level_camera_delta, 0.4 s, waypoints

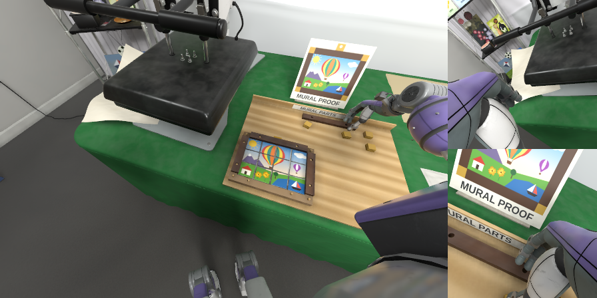R 507 476 434, -23 97 -7, 33 15 93, 39, tips 15 19 124, 24 74 126, 6 74 125, -10 40 66. L -303 112 120, 0 100 0, 28 0 -96, 96, tips 15 12 123, 21 -106 124, 4 -106 125, -13 -107 122. Base. Head -16 57. Camera 519, 0 84 55, 100 0 0

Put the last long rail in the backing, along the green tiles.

R500513499500500500499t500500500i500499500m500499500r500500500 L500500500 B500500500
